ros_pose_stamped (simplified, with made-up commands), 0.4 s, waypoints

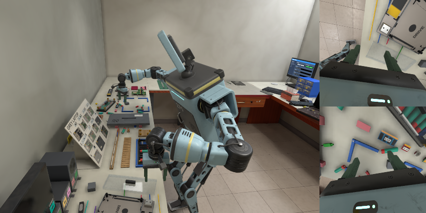R 380 -659 887, 1 1 -100, 37 -93 -1, 82. L 443 379 907, -1 1 -100, 96 -28 -1, 70. Base. Camera 689 991 1530, -35 -85 -39, -93 37 4
right_pose: {position: {x: 0.3798, y: -0.6592, z: 0.8867}, orientation: {x: -0.983, y: -0.186, z: -0.005, w: 0.007}}
right_gripper: {position: 0.0818}
left_pose: {position: {x: 0.4429, y: 0.3789, z: 0.9065}, orientation: {x: -0.800, y: -0.601, z: 0.000, w: 0.004}}
left_gripper: {position: 0.0705}
base: {forward: 0.0000, left: 0.0000, turn_left: 0.000}

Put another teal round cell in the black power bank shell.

right_pose: {position: {x: 0.3835, y: -0.7173, z: 0.8658}, orientation: {x: -0.989, y: -0.145, z: -0.003, w: 0.003}}
right_gripper: {position: 0.0817}
left_pose: {position: {x: 0.4429, y: 0.3788, z: 0.9064}, orientation: {x: -0.800, y: -0.600, z: 0.000, w: 0.004}}
